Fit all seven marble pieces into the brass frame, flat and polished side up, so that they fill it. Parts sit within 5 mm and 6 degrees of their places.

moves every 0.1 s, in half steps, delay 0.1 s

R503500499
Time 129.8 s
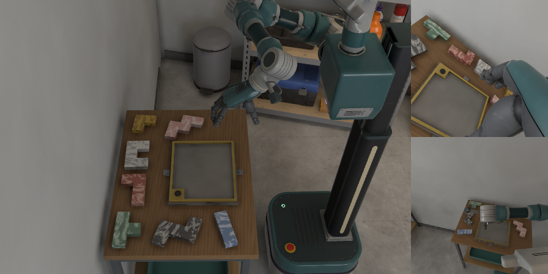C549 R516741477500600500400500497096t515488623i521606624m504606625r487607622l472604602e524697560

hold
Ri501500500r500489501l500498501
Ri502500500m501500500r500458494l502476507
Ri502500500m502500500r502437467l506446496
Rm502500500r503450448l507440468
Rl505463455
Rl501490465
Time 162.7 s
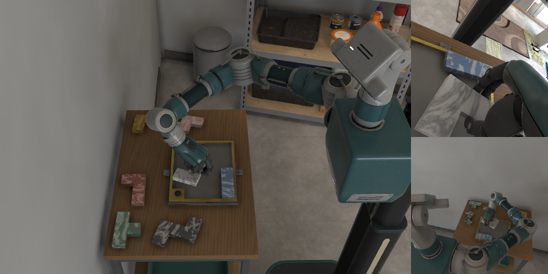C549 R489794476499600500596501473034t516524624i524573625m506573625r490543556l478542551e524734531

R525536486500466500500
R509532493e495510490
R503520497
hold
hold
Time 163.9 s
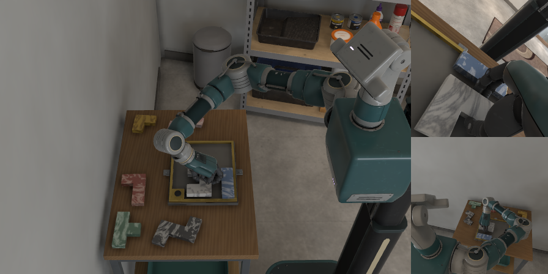C549 R494803474500600500600500500034t516524624i524573625m506573625r490543556l478542551e522738527

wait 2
R505502498500498504500
R507506498500496506500
R506508500
R504508500
R503506499499500502500
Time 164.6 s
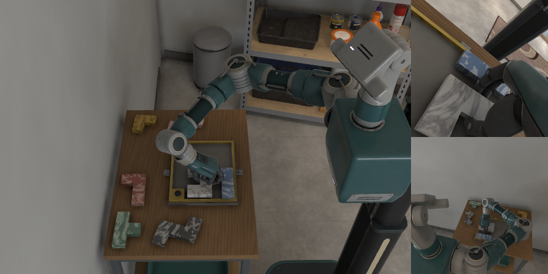C549 R495805474497600499600503502034t516524624i524573625m506573625r490543556l478542551e523738528

hold
R501500496
R503502493t501519495i499491499
R502502494
R501502496t501514497i499493499m500494499
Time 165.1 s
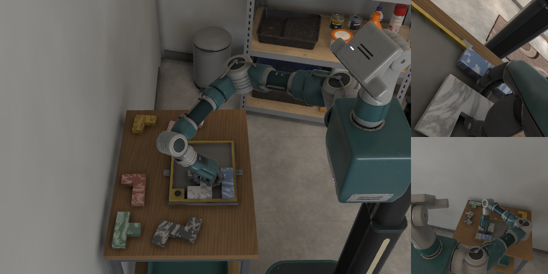C549 R495806473497600499600503502034t516524624i524573626m506573625r490543556l478542551e523739528

Rt500505499i500497499m500498499
Rt500499500i500500499m500500499
Rt500499500i500501500m500501500
Rt500498500i500502500m500502500
Rt500498500i500502500m500502500
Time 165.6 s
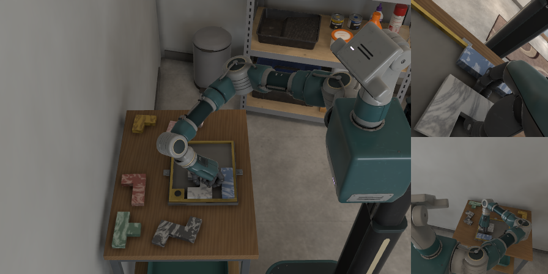C549 R495807473497600499600503502038t516522624i524574626m507574625r490543556l478542551e523739528

Rt500494500i500504500m500505500r500499501l500499501
Ri500503500m500503500r500499502l500499504
Rt499496500r500498506l500499503
Rr500499504l501498504
Rl501498503
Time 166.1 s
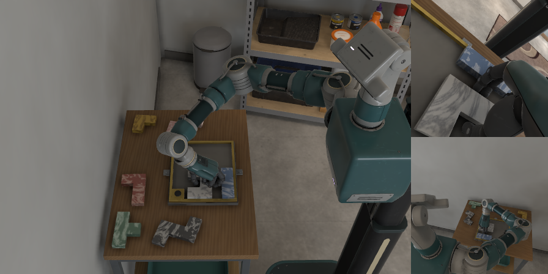C549 R495807473497600499600503502048t516516624i524578626m507578625r490541560l478540554e523739528

Rr500500502l501499503
hold
Rr500500502l501500502
Rr500500502
R503498499501500496500r500500502
R498496499502500479500r500500502
R497494497502500460500e467500451
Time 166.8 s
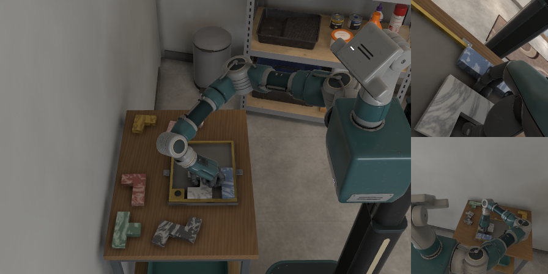C549 R495807473498600499600502502048t515516624i524578626m507578625r490541564l479539559e523739527

R495494496502500456500e457490439
R497494497502500462500l500500501e465486446
R511496498502500477500e479484471
R528498500e497480503
R536500501e504486517
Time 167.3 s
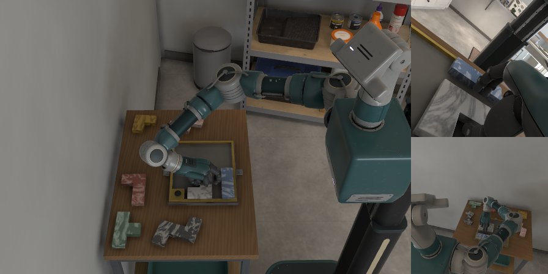C549 R495805473530595501595470501048t515515624i524578626m507578625r490541566l479538560e515737516

R536502501
R532502500
R529502498t500504500
R520502499
R511502498t501505500
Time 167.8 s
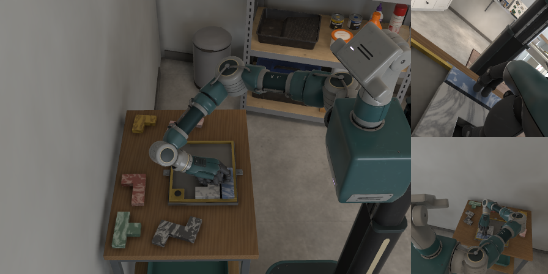C549 R503805473530595501595470502051t515513624i524578626m507578625r490541566l479539560e517734521

hold
hold
R501500498
R496498499t501505500
R496498499
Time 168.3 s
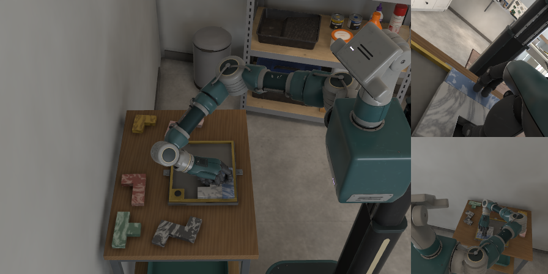C549 R504805473530595501595470501049t515515624i524578626m507578625r490541566l479539560e517735521

hold
hold
hold
R498474495502506501500t500501500
R491454490504516501500t500498500i500502500m500502500
R472458478511540504500t500491500i500508500m500508500
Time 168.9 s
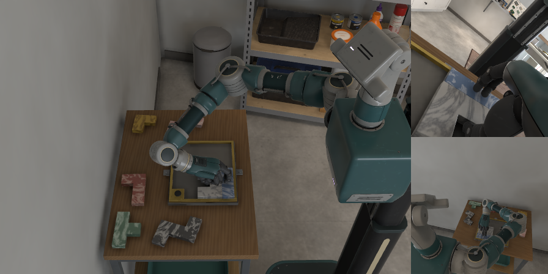C549 R503803473530595501595470500046t515517625i524578626m507578625r490541566l479539560e517734521

R453476467519564507500t500485500i500513500m500513500e496486499
R442486461521576508500t500482500i500516500m500516500e496486499
R442490461521580508500t500482499i500514500m500516500e499486504
R442492461520580510500
R442494461518580509500i500505500
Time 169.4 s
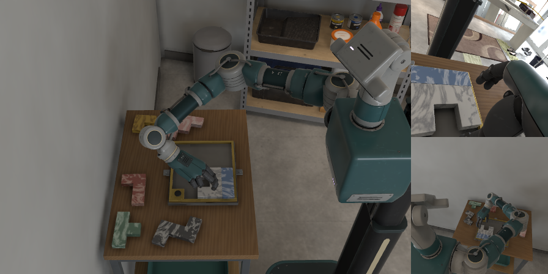C549 R490796465525597501580480444085t515497625i524597626m507597625r490541566l479539560e517730522

R442494461516582508500t500498500
R442496461515582510500e510484519
R442496461515582510500e507478516
R442498461513582509500e503476510
R442500461513582511500e499472504
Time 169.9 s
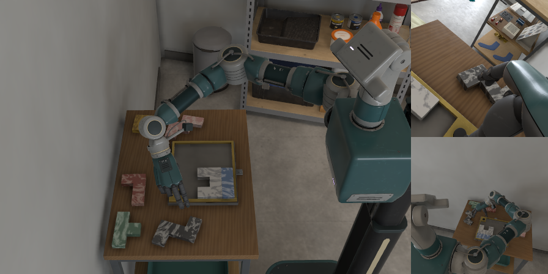C549 R474795455518598501519497402096t515491624i524602626m507602625r490541566l479539560e518726525

R442500461511582511500e495464496
R444498461509580510500e486454482
R447500460507576509500
R453502465507568509500e473426447
R460502472505558508500e472432438
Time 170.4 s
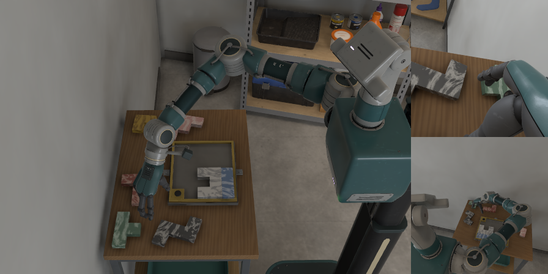C549 R457796445512599500447506416096t515491624i524602626m507602625r490541566l479539560e515715522

R465502474506554507500e478462445
R463504473504556506500e480506456
R458504471503562508500e482536463
R454508469503564508500e478546451
R455510468503564508500e476536433
